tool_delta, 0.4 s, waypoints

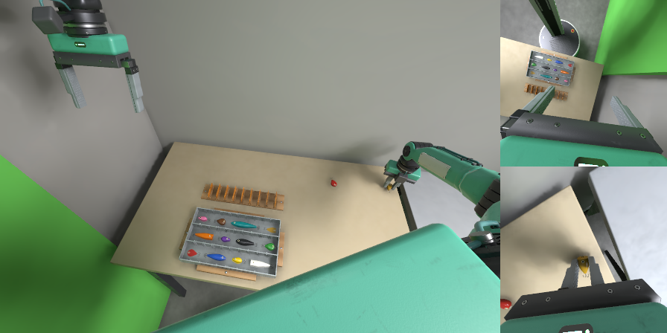R 589 788 542, 0 100 1, 90 0 -44, 20. L -282 269 384, -5 96 -28, -100 -3 9, 110. Base. Head -19 50. Camera 1648, 0 77 63, 100 0 0

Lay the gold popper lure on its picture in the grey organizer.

R500501490500500500498 L500500500 B500500500
